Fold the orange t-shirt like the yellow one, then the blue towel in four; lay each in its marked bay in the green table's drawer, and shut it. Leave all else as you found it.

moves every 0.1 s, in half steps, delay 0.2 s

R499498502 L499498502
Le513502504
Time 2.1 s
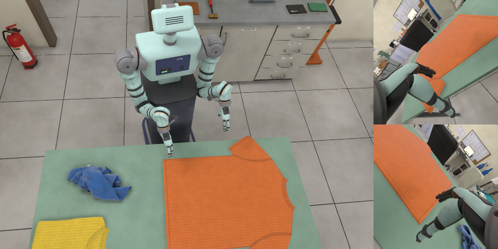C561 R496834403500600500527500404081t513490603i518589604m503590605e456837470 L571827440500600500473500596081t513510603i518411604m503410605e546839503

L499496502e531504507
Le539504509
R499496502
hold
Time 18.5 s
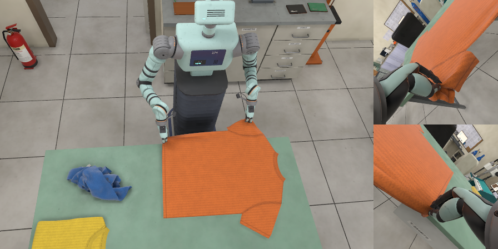C561 R489858426500600500510500400000t514537603i519547606m506543604e455837512 L615857463500600500491500600000t512459601i518452605m501455604e626836554

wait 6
L500498502
hold
hold
hold
R500494500 L500488498
R500490498502502500500 L500476496502500500500
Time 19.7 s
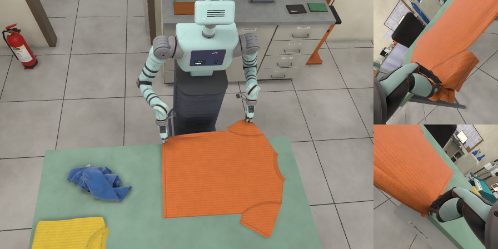C561 R489858426500600500510500400000t514536603i519547606m506543603e455837512 L615857463500600500491500600000t512459601i518452605m501455604e626836554

R500490496504502500500 L501472492
R501490494504500500500 L501472490
R501488494504500500500 L501470486502500500500
R501486494504500500500 L501466484
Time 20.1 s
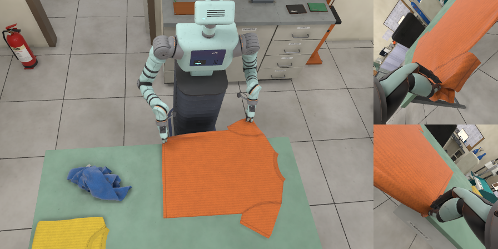C561 R489857425500600502509502400000t514536603i519547606m506543603e456837509 L615852461500600501491499600000t512459601i518452605m501455604e626838549

R501488494504500500500 L502466482502500500500
R501488492506500501500 L502466478504498500500
R501486490506500501500 L502464474
R501486488506500501500 L503464468502500498500
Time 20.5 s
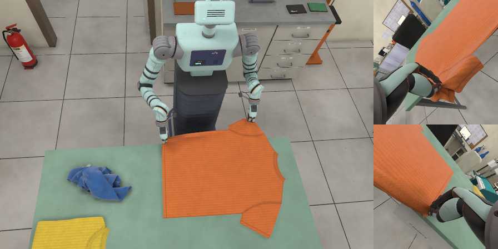C561 R490855423499600506509506401000t514536603i519547606m506543603e457837505 L616845456499600503491497600000t512459601i518452605m501455604e625840539

R501486488506500501500 L503466464502500498500
R501488486506500501500 L504466462504500500500
R501488486506500501500 L504468458e503492428
R501488486506500501500 L504470452502500500500e505488430
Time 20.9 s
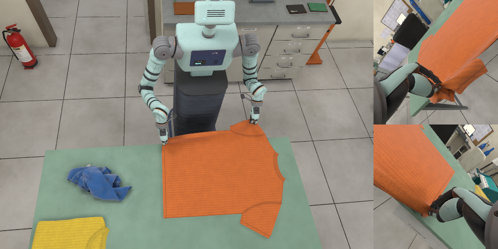C561 R490852420499599511509511401000t514536603i519547606m506543603e459836499 L616838448499600505491495599000t512459601i518453605m501455604e624840524

R501490484506500501500 L505472448502500500500
R500490482506500501500 L505476446502500500500
R500492482506500501500 L505480442502500498500
R502494482506500501500 L504482440502500498500
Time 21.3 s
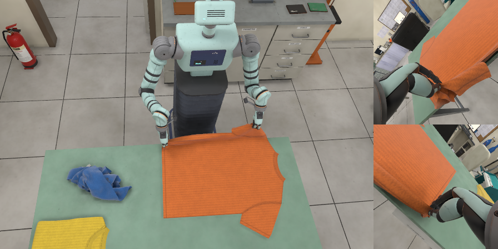C561 R490851416499599516509516402000t514536603i519547606m506543603e460834493 L617832436499600508491492599000t512459601i518453605m501455604e625837508

R502494482506500501500 L504488440502500500500
R502496482506500501500 L506492438502500500500
R502498482506500501500 L506496436502500500500
R502498482506500501500 L506502436502500500500
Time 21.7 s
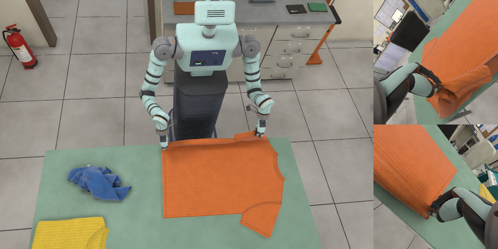C561 R490850412498598521509521403000t514536603i519547606m506543603e462833487 L618830422499599511491489599000t512459601i518453605m501455604e626831495

R502500482506500501500 L506508438
R502502482508500501500 L505512442500500500500
R502504482506500501500 L505516444502500500500
R500504484506500501500 L505518446
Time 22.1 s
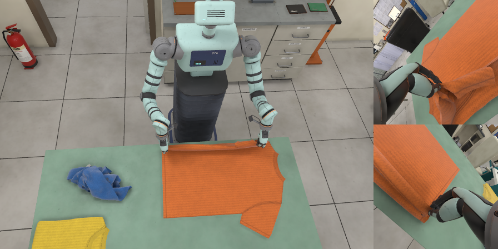C561 R491851407498596527509527404000t514536603i519547606m506543603e464830481 L620832408499599514491486599000t512459601i518453605m501455604e627825486

R499504486506500501500 L505522450500500500500
R501506486506500501500 L504526454500500500500
R501508486506500501500 L506528458500500500500
R501506488504500500500 L506530462500500498500
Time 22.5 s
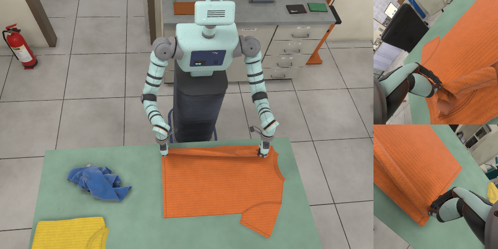C561 R491853404497595532509532406000t514536603i519547606m506543603e465828477 L621838396498599516491484598000t512459601i518453605m501455604e628819479

R501508490504500500500 L503532466500500498500
R501508490506500503500 L503532470500500500500
R501506492 L502532476502500500500
R501508494504500500500 L504532480
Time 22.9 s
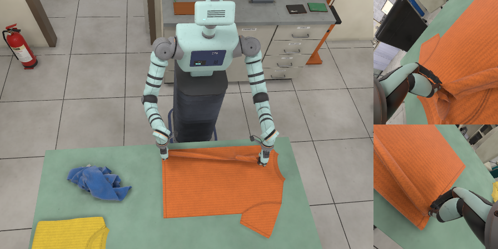C561 R491855401497593536508536407000t514536603i519547606m506543603e467826473 L621845388499598518491482598000t512459601i518453605m501455604e627815474

R501508494504500498500 L501530484500500500500
R500506496504500500500 L501528486
R500506498504500500500 L501526490500500500500
R500506498504500500500 L501524492
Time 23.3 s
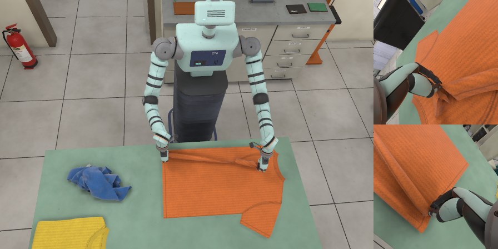C561 R491858399497592539508539408000t514536603i519547606m506543603e468825471 L622853383498598520491480598000t512459601i518453605m501455604e625812471

R500506498 L502522496500500500500
R500504498502500500500 L502518498
R500500500502500500500 L500510500500500500500
L500500502
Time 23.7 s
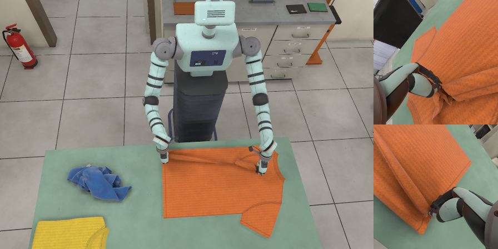C561 R491860398496591542508542410000t514536603i519547606m506543603e469824470 L622858381498598520491480597000t512459601i518453605m501455604e624810469

hold
hold
hold
R500498502496500500500 L500498502
R500498500494500499500t503526485i497479489m499493496 L500498500498500500500t505480488i498520490m503508496
